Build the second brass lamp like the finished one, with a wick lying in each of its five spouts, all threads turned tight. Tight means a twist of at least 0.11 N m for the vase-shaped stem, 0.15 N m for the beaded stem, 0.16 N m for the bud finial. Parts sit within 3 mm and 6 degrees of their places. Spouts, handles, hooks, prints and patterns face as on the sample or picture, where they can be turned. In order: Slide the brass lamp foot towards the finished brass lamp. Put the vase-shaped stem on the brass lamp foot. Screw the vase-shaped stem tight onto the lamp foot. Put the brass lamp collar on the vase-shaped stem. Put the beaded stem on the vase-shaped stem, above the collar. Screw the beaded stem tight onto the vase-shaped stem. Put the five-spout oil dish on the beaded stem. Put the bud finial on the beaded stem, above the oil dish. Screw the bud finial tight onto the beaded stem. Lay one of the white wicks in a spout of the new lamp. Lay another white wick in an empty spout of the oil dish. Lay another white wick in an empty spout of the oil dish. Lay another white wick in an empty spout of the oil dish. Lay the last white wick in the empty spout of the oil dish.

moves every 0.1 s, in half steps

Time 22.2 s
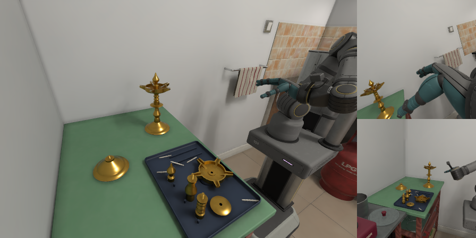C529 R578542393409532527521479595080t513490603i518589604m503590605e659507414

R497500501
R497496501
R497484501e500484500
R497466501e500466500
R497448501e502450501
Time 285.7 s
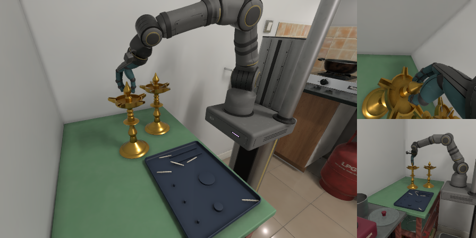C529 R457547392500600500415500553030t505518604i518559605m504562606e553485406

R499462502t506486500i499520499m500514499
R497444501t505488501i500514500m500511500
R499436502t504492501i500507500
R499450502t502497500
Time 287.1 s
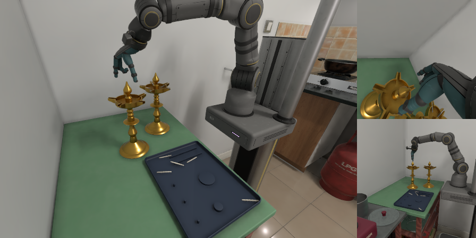C529 R457536392500600500415500552058t512493604i514588604m505539576e554483408

hold
Rm500499495
Rm500500496
hold
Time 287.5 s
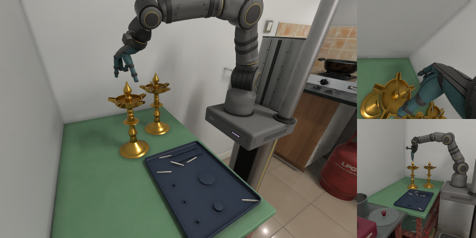C529 R457536392500600500415500552059t512490603i513587604m505536563e554483408

hold
R516488486500504500500t500504501i500499500
R534478472500510500500t500509499i500494500
R563486450500518500500t500513495i500488493
R581506436500526500500t500514488i500489490
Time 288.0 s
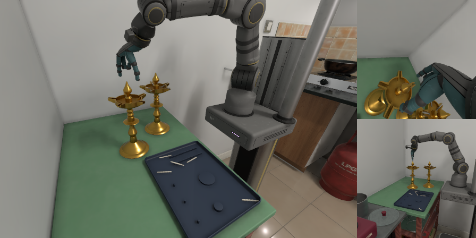C529 R462533388500600499417500556046t513499603i512579605m505536563e557483408

R590534427500530500500t500511488i500490487
R590554427500534500500t501511491i501491491
R584572432499534497500t501511496i501490496e521512456
R578586438499536497500t501509498i501490499
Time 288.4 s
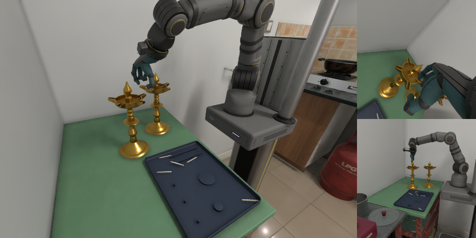C529 R477541376499600499429500571025t513514591i513565591m505536563e562483404

R568598446499538497500t501511499i501488500
R559606452500538500500t501508500i501495500
R550612458500540500500i501495500
R544616464500538500500i500498500
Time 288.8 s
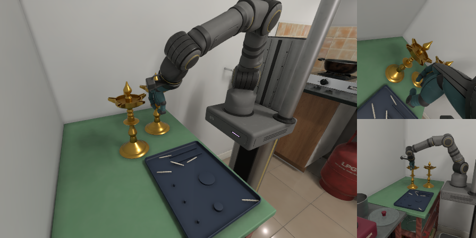C529 R488559367500600500447500585010t514524591i515556592m505536563e563488394

R537622469498538499500t499498499i501493498m500500499
R531626474498536499500t500497500i500498500m500501500
R525628480498536499500t500502500m500501500
R519628486500534500500t501508497i501494497m500500499
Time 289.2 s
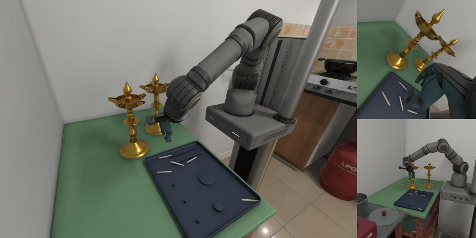C529 R494580362500600499467500594009t514523591i515552591m505537562e560498383

R514628490500532500500t500501500i500501500m500499500
R510622492500530500500t500502499i500498499
R505606496498524499500t500498502i499503502m500500501
R503584499498518499500
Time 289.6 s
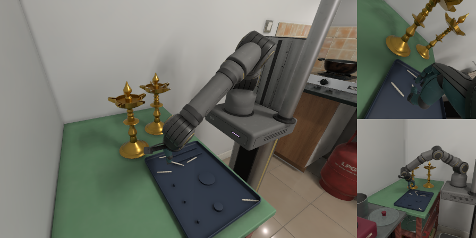C529 R496601360500600500485500599004t515527590i515551591m505536562e555512375

R500552500498510499500t500499501
Ri500501500
hold
R499498502
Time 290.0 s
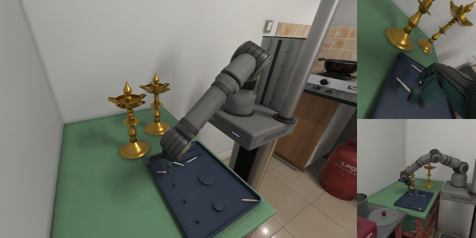C529 R497608360500600500489500599006t515526591i515553591m505536563e553516374

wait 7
R499498502
hold
hold
R499512502500502500500
R497524501
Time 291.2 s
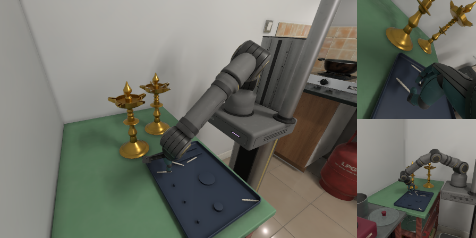C529 R497608360500600499489501599006t515526591i515553591m505536563e553516374

R497534501
R499534502500502500500
R499530502
R499524502
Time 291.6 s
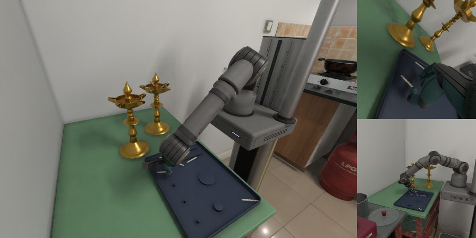C529 R496614360500600500491500600006t515526591i515553591m505536563e552520373

hold
hold
hold
hold
Rt500505499i500495500
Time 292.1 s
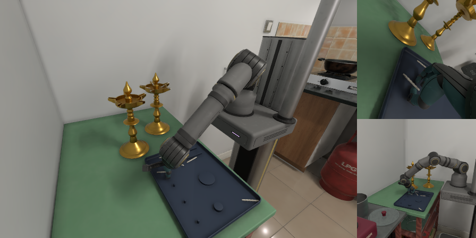C529 R496615360500600500491500600006t515526591i515553591m505536563e551522373

hold
Rt500505500i501495500
Ri501495500
Rt500502500i501495500
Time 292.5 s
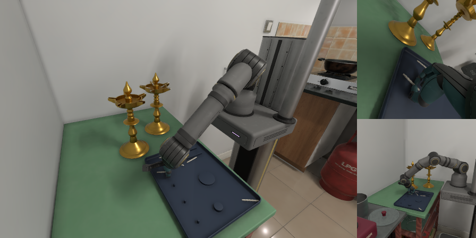C529 R496615360500600500491500600000t515531591i516546592m505536563e551522373

Rt500502500i500495500
Rt500503500
Rt500501499i500499499
Rt501503497i501497497m500500498
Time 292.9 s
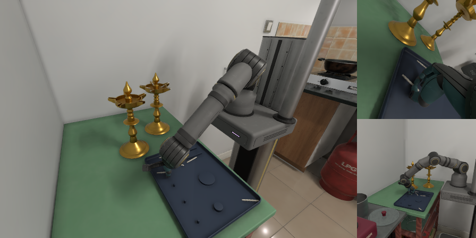C529 R496615360500600500491500600000t515532591i516544592m505536562e551521373

Rm500500497
R500496500t501504498i501496498
R500490500m500500497
R499482502t500504499m500500497
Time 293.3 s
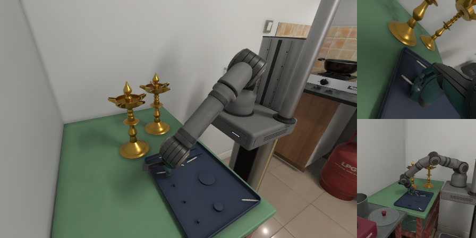C529 R496615360500600500491500600000t515532590i516544592m505537559e552521373

R501478503
R501478503m500500497
R499478502
R499482502
